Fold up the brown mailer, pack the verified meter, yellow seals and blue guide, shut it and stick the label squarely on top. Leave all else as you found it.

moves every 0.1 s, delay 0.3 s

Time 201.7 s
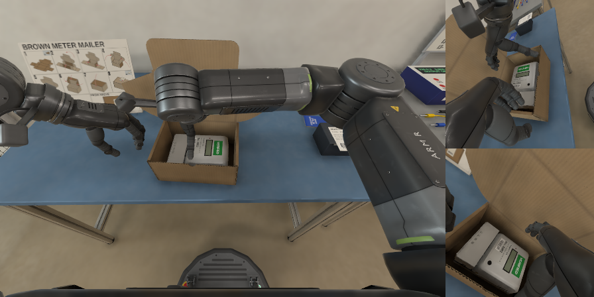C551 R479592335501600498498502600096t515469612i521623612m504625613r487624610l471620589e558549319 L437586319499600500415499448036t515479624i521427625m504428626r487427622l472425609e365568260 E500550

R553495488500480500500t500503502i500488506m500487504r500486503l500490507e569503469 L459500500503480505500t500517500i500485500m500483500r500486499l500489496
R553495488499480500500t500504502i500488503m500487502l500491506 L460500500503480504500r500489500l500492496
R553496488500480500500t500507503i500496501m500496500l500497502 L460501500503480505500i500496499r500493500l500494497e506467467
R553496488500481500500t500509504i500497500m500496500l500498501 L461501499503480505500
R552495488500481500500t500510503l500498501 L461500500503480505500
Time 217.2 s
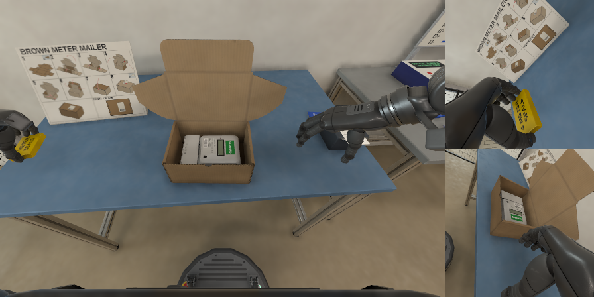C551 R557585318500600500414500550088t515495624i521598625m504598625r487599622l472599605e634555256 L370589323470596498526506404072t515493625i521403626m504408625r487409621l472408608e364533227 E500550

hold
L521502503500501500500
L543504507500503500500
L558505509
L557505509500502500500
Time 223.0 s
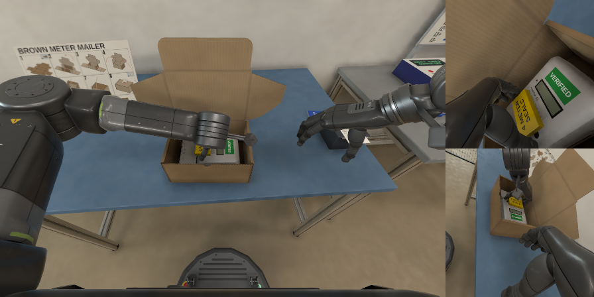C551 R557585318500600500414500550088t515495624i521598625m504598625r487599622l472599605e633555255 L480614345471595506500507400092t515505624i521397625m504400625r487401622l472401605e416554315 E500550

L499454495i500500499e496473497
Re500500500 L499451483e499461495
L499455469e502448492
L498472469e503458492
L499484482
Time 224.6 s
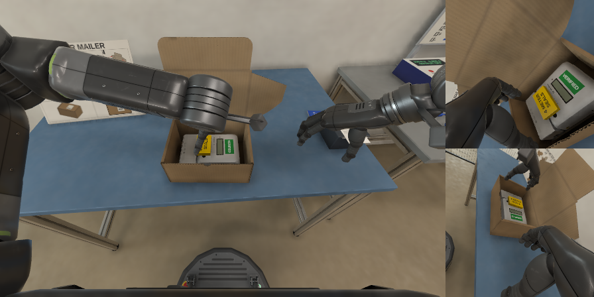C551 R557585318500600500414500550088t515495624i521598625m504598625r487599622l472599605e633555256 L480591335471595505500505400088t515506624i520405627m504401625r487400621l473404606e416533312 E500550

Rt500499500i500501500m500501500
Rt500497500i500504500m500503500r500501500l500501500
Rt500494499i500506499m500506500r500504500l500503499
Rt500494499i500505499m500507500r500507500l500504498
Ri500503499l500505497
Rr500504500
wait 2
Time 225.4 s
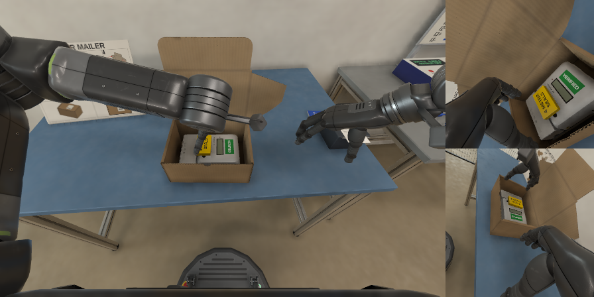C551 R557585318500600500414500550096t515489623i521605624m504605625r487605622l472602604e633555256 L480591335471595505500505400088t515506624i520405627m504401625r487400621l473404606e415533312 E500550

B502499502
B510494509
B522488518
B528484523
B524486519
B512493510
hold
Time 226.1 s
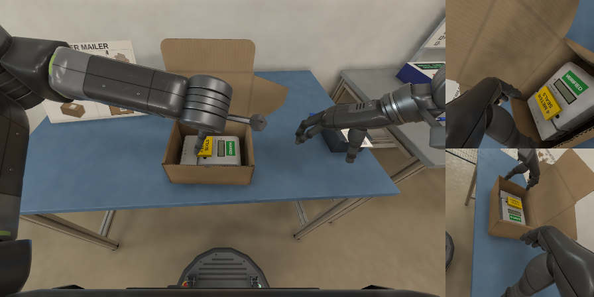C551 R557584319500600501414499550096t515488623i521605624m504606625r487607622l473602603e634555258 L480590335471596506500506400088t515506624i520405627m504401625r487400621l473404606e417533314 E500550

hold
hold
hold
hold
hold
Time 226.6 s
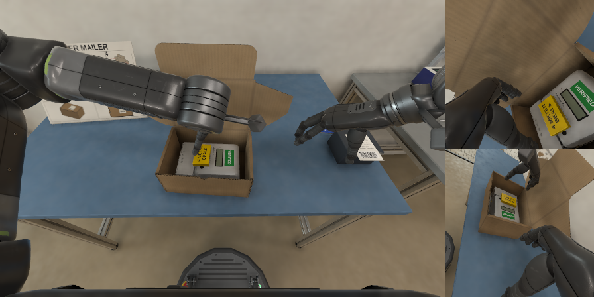C551 R556584317500600500414500550096t515488623i521605624m504606625r487607622l473602603e632555255 L479590334471596505500505400088t515506624i520405627m504401625r487400621l473404606e414533311 E500550

hold
hold
R500498500500501500500i500499500m500499500r500499500l499500500 L496498497500501499500
R510499516500507500500t500504501i500495501m500495500r500495500l500497502 L488497495499507498500
R522501533500515500500i500495501 L479496492497514497500
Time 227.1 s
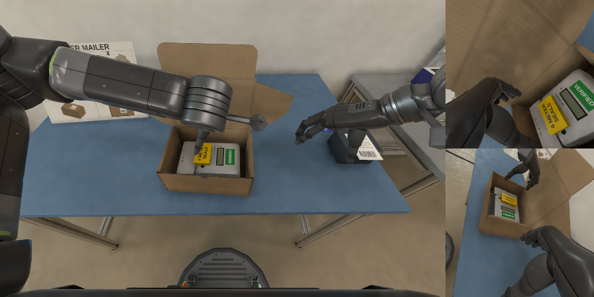C551 R557585318499600500414500550096t515488623i521605624m504606625r487607622l473602603e632555255 L480591335470595505500505400088t515506624i520405627m504401625r487400621l473404606e415533311 E500550

R529508543500519499500t500504501i500498500m500495500r500496500 L471495490496518496500
R530513543501520499500t500504501i500502499m500496500r500496500 L469495489496519495500
R531513543501520500500 L469495488496520495500
R533508544501520500500t500503500 L470495488496520495500
R533506544501519500500 L471495488496519495500
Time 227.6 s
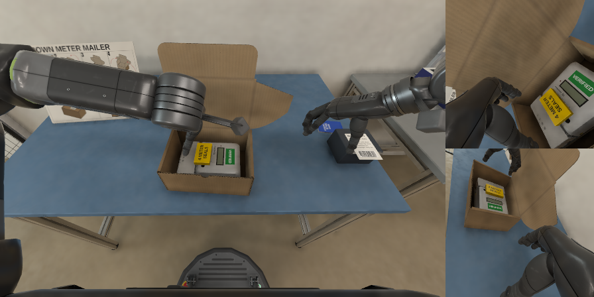C551 R564586328499600500423500563092t515492624i521596627m504601625r487602622l473599605e632555257 L474590332475597506485502401088t515506624i520405627m504401625r487400621l473404606e403534307 E500550

R533506545501519499500t500501500i501507498m500499500 L470495489496519496500
R534509545501520499500t500509501i500503499m500497500 L470495489496519496500e460513452
R533511543501520499500t500499500i500504498m501500500 L470495489496519495500e465512450
R534516542501520500500m500501500 L470495489496519495500
R533519540501520500500t500495499 L470495489496519495500
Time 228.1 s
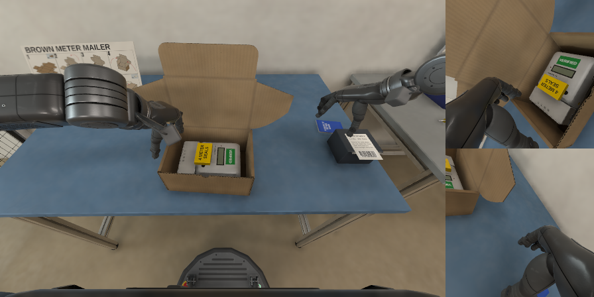C551 R580591350499600500447499585086t515496624i521596627m504598625r487599622l473599605e631558263 L460588327484599507453499411088t515506624i520405627m504401625r487400621l473404606e378541287 E500550

R533524539500520499500i501504498e490505522 L471496489496519496500
R532526538501520499500i501504498e489505523 L471495490497519496500
R532530536501520499500 L470495490496519496500
R531533533501519500500t500507501i500506498m500498500 L472495491496518495500
R531536532501519500500t500513502i500502500m500496501 L482497493497513497500
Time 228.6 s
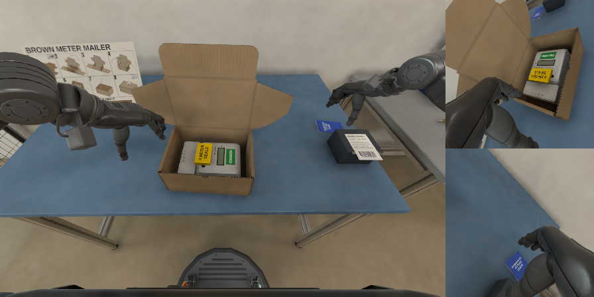C551 R596600370499600500478500597086t515495624i520595627m504598625r487599622l473599605e627560273 L447586322494600504428498431088t515506624i520405627m504401625r487400621l473404606e364547265 E500550

R528533529501518499500t500516502i499500500m500496500
R518522519501512499500t500495499i500502498m500502500 L499499499
R508510508i500502498 L500499500500500500500
hold
Rm500501500
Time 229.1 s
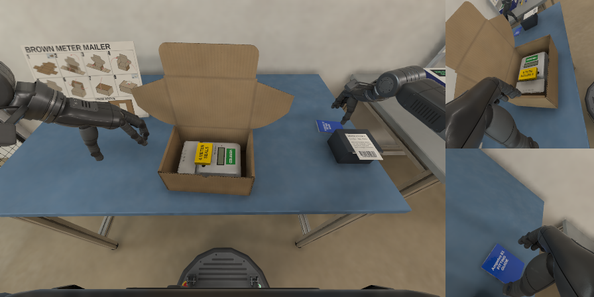C551 R612615387500600500509500600075t515506626i521596627m504595626r487599622l473599605e620565284 L437584318500600500414500450088t515506624i520405627m504401625r487400621l473404606e361551254 E500550

hold
hold
hold
R499498499
hold
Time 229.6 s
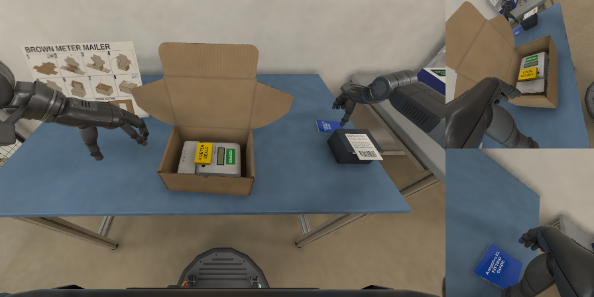C551 R614618389500600501514499599087t515496624i521598625m504598625r487599622l473599605e618566286 L437584318500600500414500450088t515506624i520405627m504401625r487400621l473404606e361551254 E500550

hold
R500498499
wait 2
R500515500
R501530501
R501537501
R500530501
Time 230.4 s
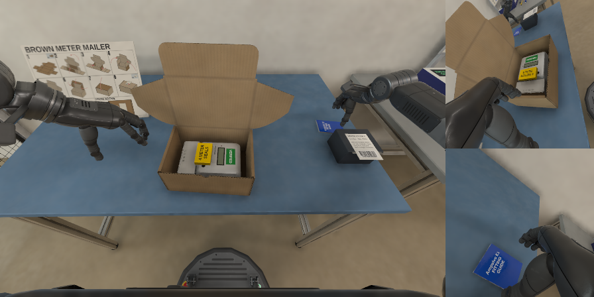C551 R613618388500600501514499599087t515496624i521598625m504598625r487599622l473599605e618566286 L437584318500600500414500450088t515506624i520405627m504401625r487400621l473404606e361551254 E500550

R500523500
R500516499
R500508499
hold
hold
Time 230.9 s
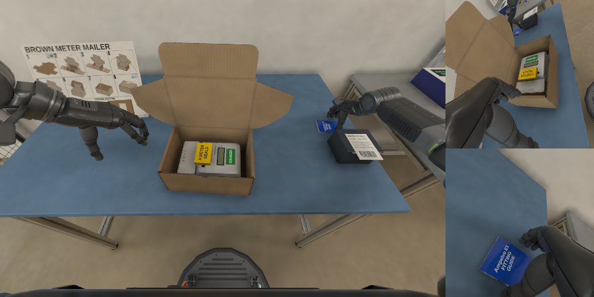C551 R614632389500600501514499599087t515496624i521598625m504598625r487599622l473599605e616572287 L437584318500600500414500450088t515506624i520405627m504401625r487400621l473404606e361551254 E500550

R499497499t500504500i500496500m500497500r500498500l500499500
R500495499t500506500i500494500m500495500r500496500l500498501
R500494500i500494500r500496500
R500496500t500506500i500494500m500495500r500495500e500496502
Rt500506500i500494500m500495500r500495500l500498501e500496501
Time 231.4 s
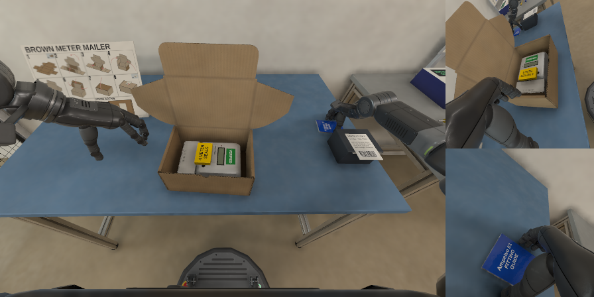C551 R614634389501600501514499599084t515498624i521596625m504597625r487598622l473598605e616573287 L437584318500600500414500450088t515506624i520405627m504401625r487400621l473404606e361551254 E500550

Rt500506500i500494500m500495500r500495500l500497502
Rt500505500i500494500m500495500r500495500l500496502
Rt500505500i500494500m500495500r500495500
Rt500505500i500494500m500495500r500495500l500496501
Ri500495500m500495500r500495500l500496501
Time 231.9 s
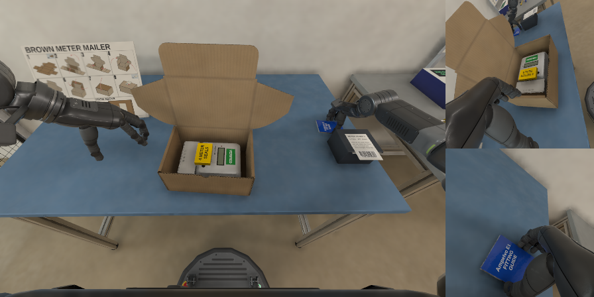C551 R614633389500600501514499599066t515507624i521587625m504589625r487591622l473595607e616572287 L437584318500600500414500450088t515506624i520405627m504401625r487400621l473404606e361551254 E500550

Rt500505500i500499500m500495500r500495500l500495501
Rm500501500r500495500l500493501
Rt500502500i500499500m500499500r500493500l500491501
Rt500509500i500495500m500497500l500492500
Rt501515498i500491499m500495499
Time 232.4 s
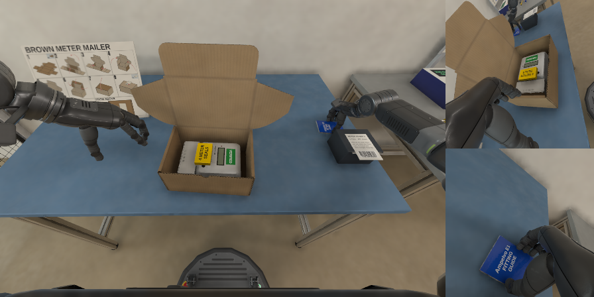C551 R614633389500600501514499599056t515511624i521581625m504584625r487583622l473588609e616572287 L437584318500600500414500450088t515506624i520405627m504401625r487400621l473404606e361551254 E500550

Rt501517498i500490499m500494499
hold
hold
Rt501517498
hold
hold
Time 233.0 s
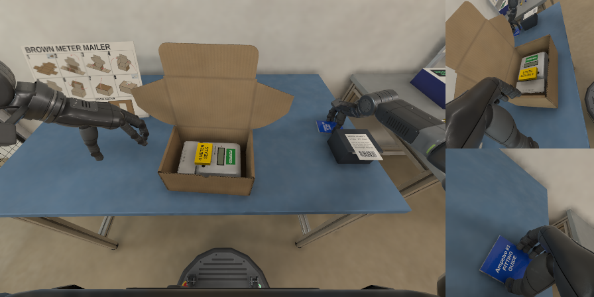C551 R614633389500600501514499599056t515512624i521581625m504584626r487577622l473579609e616572288 L437584318500600500414500450088t515506624i520405627m504401625r487400621l473404606e361551254 E500550

R500494499
R500488499
R498481499
R495476500500499500500
R485469499500497500500
R473462498500496500500
R464461491500495500500
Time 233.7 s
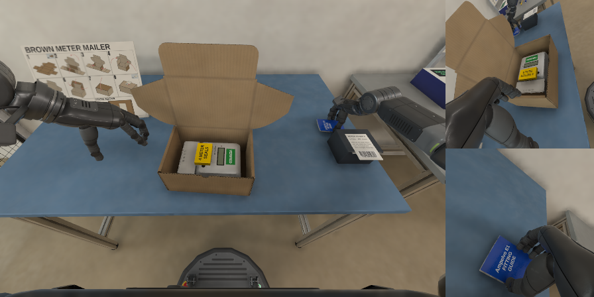C551 R613629389500600501514499599055t515513624i521581625m504584626r487577622l473579609e617570287 L437584318500600500414500450088t515506624i520405627m504401625r487400621l473404606e361551254 E500550

R461463482500495500500
R462469470500496500500
R464474462500497501500e515487480
R466480456
R467484453499498501500
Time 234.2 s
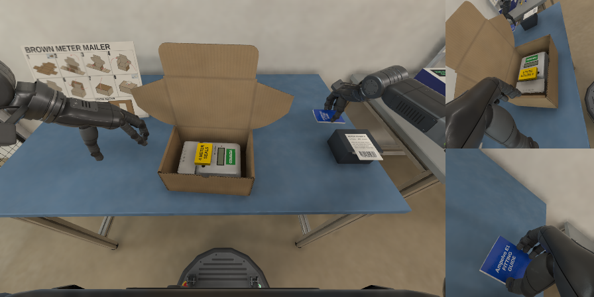C551 R601613386501600501507499600055t515513624i521581625m504584626r487577622l473579609e619565285 L437584318500600500414500450088t515506624i520405627m504401625r487400621l473404606e361551254 E500550

R468487452
R467488452
R466490453
R465491454
R462491456499501500500
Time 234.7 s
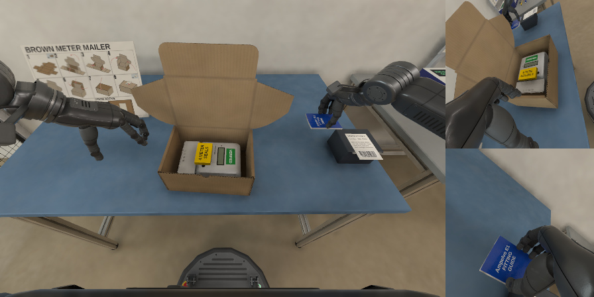C551 R584604366500600502504498600055t515513624i521581625m504584626r487577622l473579609e626561274 L437584318500600500414500450088t515506624i520405627m504401625r487400621l473404606e361551254 E500550

R459490459
R455490463
R451491468e487497527 L500500500
R448493474e481497537
R446493479e472498546
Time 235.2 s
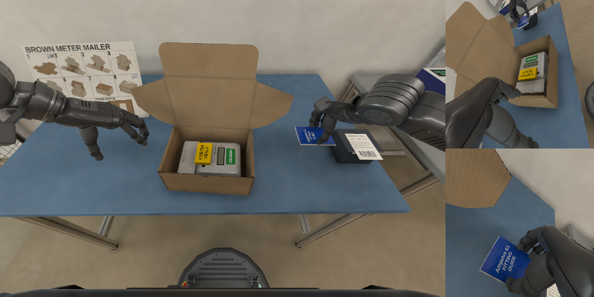C551 R567599344500600502505498600055t515513624i521581625m504584626r487577622l473579609e628559270 L437584318500600500414500450088t515506624i520405627m504401625r487400621l473404606e361551254 E500550

R444494484499501500500e464501553
R443495489e456499555
R442496493e450498553
R442497496500500500500e445495548
R442499498e443485542
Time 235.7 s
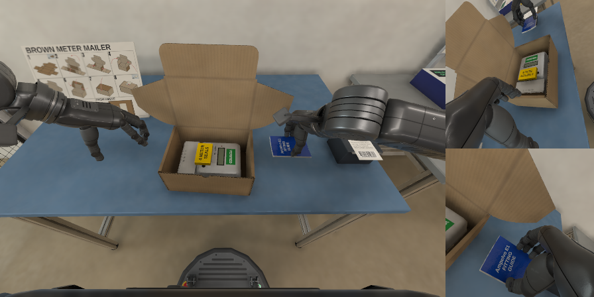C551 R542596332500600501505499600055t515513624i521581625m504584626r487577622l473579609e618559288 L437584318500600500414500450088t515506624i520405627m504401625r487400621l473404606e361551254 E500550

R442500500e443473535
R442500501e441475530
R447500501500501501500e446476522
R466501500e463483512 Le499500499
R486498500
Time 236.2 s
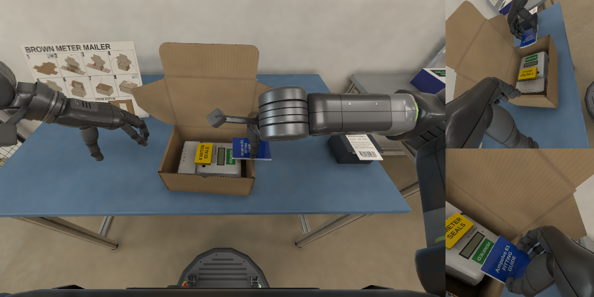C551 R514595330501600501506499600055t515513624i521581625m504584626r487577622l473579609e591553310 L437584318500600500414500450088t515506624i520405627m504401625r487400621l473404606e362551254 E500550

hold
hold
hold
hold
R503511507
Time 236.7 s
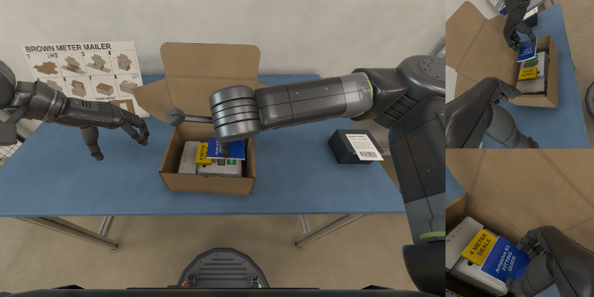C551 R500595330500600501507499600055t515513624i521581625m504584626r487577622l473579609e577546316 L437584318500600500414500450088t515506624i520405627m504401625r487400621l473404606e362550254 E500550

R506523514
R507531515
R505529511
R503525505
R501521501
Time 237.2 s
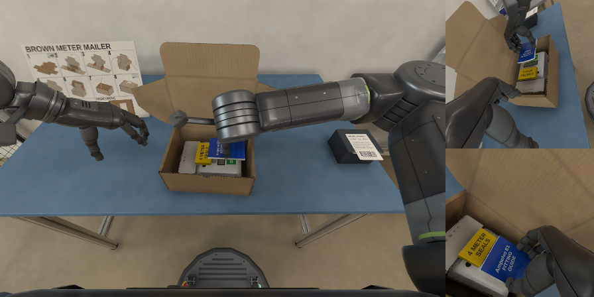C551 R500599333500600501507499600055t515513624i521581625m504584626r487577622l473579609e578549316 L437584318500600500414500450088t515506624i520405627m504401625r487400621l473404606e362550254 E500550

R501516499e498507500
R501513499e498505500
R501507499t501513497i500490499m500492499r500497500l500497500e498503500
Rt500509498i500492499m500492499r500493500l500493500e498503500
R501500499i500492500r500492500l500492500
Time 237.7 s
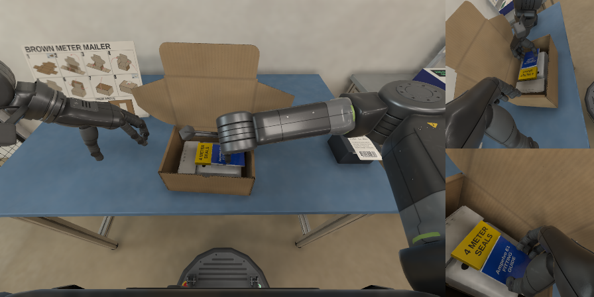C551 R501612335500600501507499600042t515521624i521576625m504581625r487577622l473579609e579556316 L437584318500600500414500450088t515506624i520405627m504401625r487400621l473404606e362550254 E500550

Rt500505500i500494500m500495500r500493500l500493500
Rt499489504i500505502m500502502r500498500l500498500
Rt499494503i500500501m500498501r500495500l500496500
Rt499496502i500499501m500497501r500495500l500495500
Rt500501501m500495500r500495500
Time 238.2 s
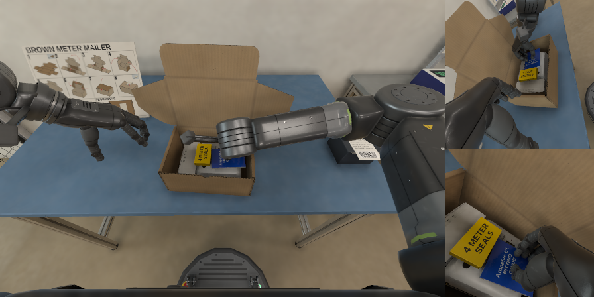C551 R501614336500600501507499600017t516536621i521564624m504571624r487569622l473571609e579558316 L437585318500600500414500450088t515506624i520405627m504401625r487400621l473404606e362550254 E500550

R501499500t500502501i500496500m500495500r500494500l500495500
Rt500503500i500495500m500495500r500494500l500495500
R501500500t500504500m500495500r500494500l500495500
Rt500505500i500495500m500495500r500494500l500495500
Ri500495500m500495500r500494500l500495500
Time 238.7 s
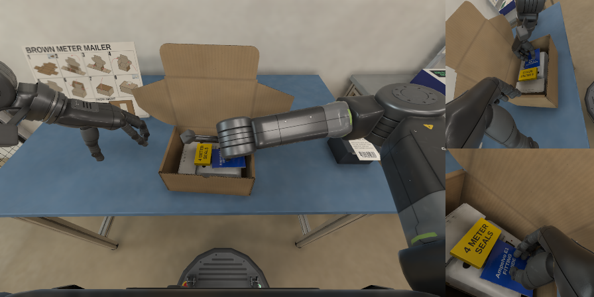C551 R501613336500600501507499600018t515532624i521563625m504567625r487562622l473565609e579557316 L437585318500600500414500450088t515506624i520405627m504401625r487400621l473404606e362550254 E500550

Rt500505500i500495500m500495500r500494500l500495500
Rt500506500i500495500m500495500l500495500
Rt500506500i500495500m500495500l500496500
R501498500t500494499i500508500m500504500r500508499l500506500
R501492500t500485499i500516501m500511500r500514500l500513500
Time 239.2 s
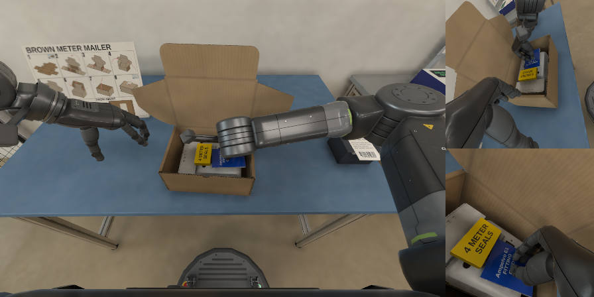C551 R501613336500600501507499600006t515536625i521555626m504559625r487553622l473557609e579557316 L437585318500600500414500450088t515506624i520405627m504401625r487400621l473404606e362550254 E500550

R501483500t500479499i500519500m500513500r500517500l499515500
R501472499t500487500m500511500l500509500
R504464495t500495500r500509500l500509500
R508460488e507477497
R514462480e511475494
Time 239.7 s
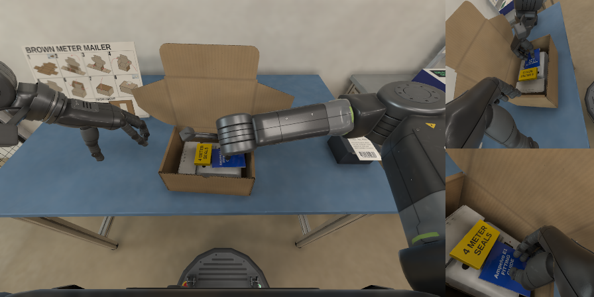C551 R501611336500600501507499600024t515527624i521566626m504565625r487563622l472566609e579556316 L437585318500600500414500450088t515506624i520405627m504401625r487400621l473404606e362550254 E500550

R519467473m500501500e513476492
R518476474e514478493
R511488483
hold
hold
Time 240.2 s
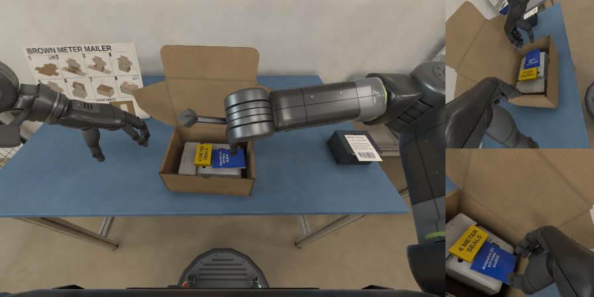C551 R506595329500600501507499600035t515521624i521572626m504572625r487572622l473574609e583547314 L437586318500600500413500450088t515506624i520405627m504401625r487400621l473404606e362550254 E500550

R501500501
hold
B496507496
B488520489
B481534482
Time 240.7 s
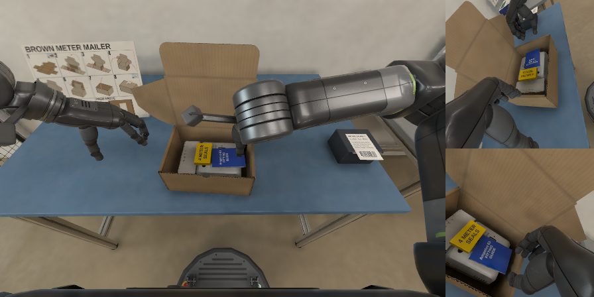C551 R508590325500600501507499600035t515521624i521572626m504572625r487572622l473574609e585542312 L437584318500600500414500450088t515506624i520405627m504401625r487400621l473404606e362550254 E500550

B479539479
B480537481
B486525486
B494510494
hold
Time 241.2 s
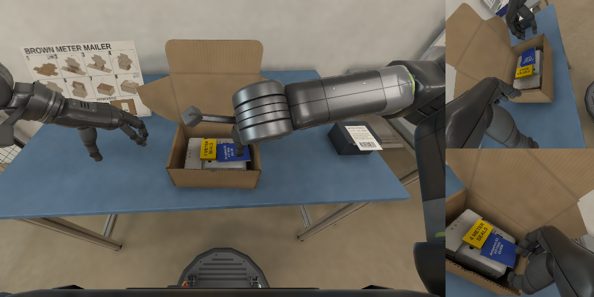C551 R507590324500600501506499600035t515522624i521572626m504572625r487572622l473574609e583542312 L436584317500600500414500450088t515506624i520405627m504401625r487400621l473404606e360550253 E500550

hold
hold
hold
hold
hold
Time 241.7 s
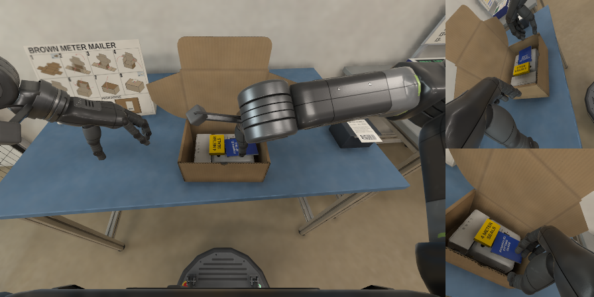C551 R509590325499600501507499600035t515522624i521572626m504572625r487572622l473574609e586542311 L438584318500600500413500450088t515506624i520405627m504401625r487400621l473404606e361550255 E500550

hold
hold
hold
hold
R514488510500499501500t500504500i500495499m500496500r500496500l500496500 L500493514499493499500t500496500i501495498m500504500r500504500l499504502
